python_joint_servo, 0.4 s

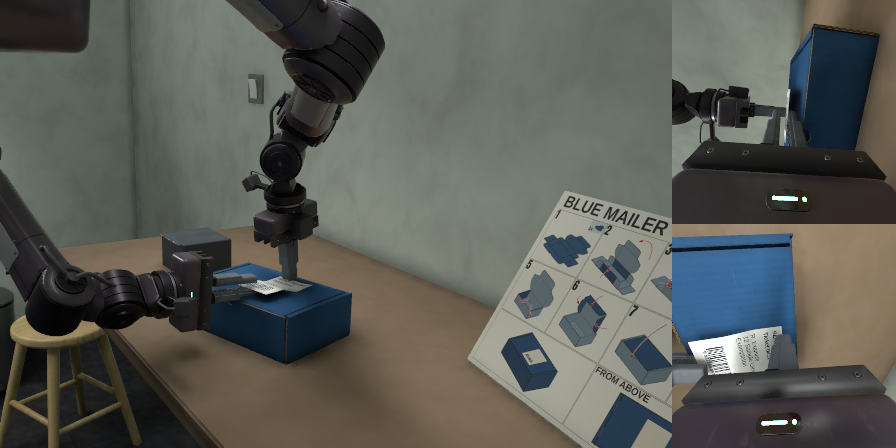R joints 54 17 -83 68 -59 -32 35, 512 -40 90, 17 7 -98, 98 3 17, 0. L joints 2 0 -81 52 69 9 -53, 403 -55 96, 97 -22 -7, -7 1 -100, 10. Torso joints 938. Base. Camera -241 -774 427, 74 63 -23, 65 -76 4
right.servo_j([0.950, 0.302, -1.452, 1.179, -1.035, -0.565, 0.611])
right.gripper.move(0.000)
left.servo_j([0.036, 0.006, -1.409, 0.901, 1.205, 0.148, -0.930])
left.gripper.move(0.010)
torso.move(0.938)
base.move(0.000, 0.000, 0.000)

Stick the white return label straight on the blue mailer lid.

right.servo_j([0.946, 0.301, -1.455, 1.171, -1.023, -0.561, 0.603])
left.servo_j([0.011, 0.056, -1.428, 0.973, 1.226, 0.145, -0.954])
left.gripper.move(0.014)
